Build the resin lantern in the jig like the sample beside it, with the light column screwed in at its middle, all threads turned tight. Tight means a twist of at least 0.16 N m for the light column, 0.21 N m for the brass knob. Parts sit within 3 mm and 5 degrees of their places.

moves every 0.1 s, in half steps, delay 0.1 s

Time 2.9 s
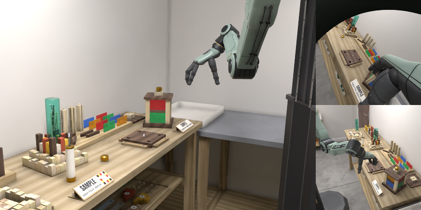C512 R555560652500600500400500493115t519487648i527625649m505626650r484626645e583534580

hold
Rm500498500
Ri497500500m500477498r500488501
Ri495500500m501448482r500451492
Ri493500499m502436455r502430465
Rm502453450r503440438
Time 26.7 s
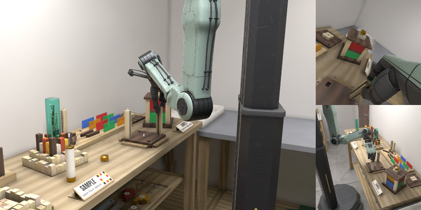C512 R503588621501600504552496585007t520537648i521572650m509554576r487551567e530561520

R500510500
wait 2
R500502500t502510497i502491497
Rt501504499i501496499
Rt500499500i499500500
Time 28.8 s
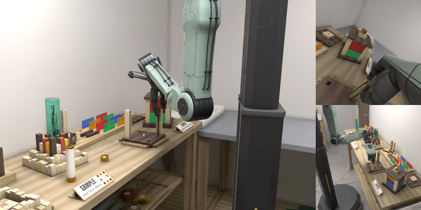C512 R503589621501600504552496585020t520529648i520583650m508554587r487548579e530561520

R498436500500494500500m500499501
R494424499498486500500m500499501
R477420497498478500500
R458424495498472500500
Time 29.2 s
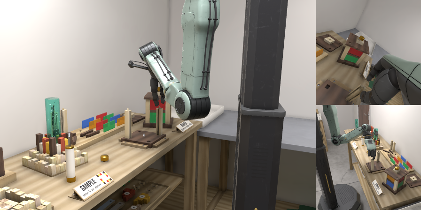C512 R502574621500600504546497589019t520529648i520583650m508553589r487548579e527560526

R435446492498468500500
R416470492498466500500
R410488492500464500500
R409500490500464500500
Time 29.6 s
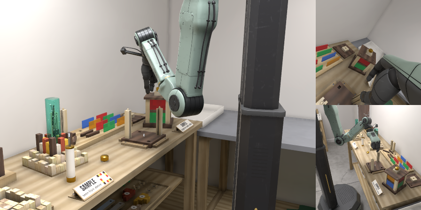C512 R486563619500600503522497597019t520529648i520583650m508553589r487548579e522560531

R413506489498464502500
R416508491498464502500
R416508491498464502500
R416508491498464502500
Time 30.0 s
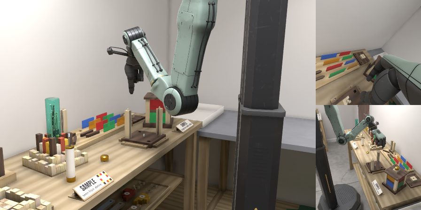C512 R467564616500600502495498600019t520529648i520583650m508553589r487548579e518559534

R418506492498464502500
R418506492500464502500
R418508490500464500500
R418508490498464500500
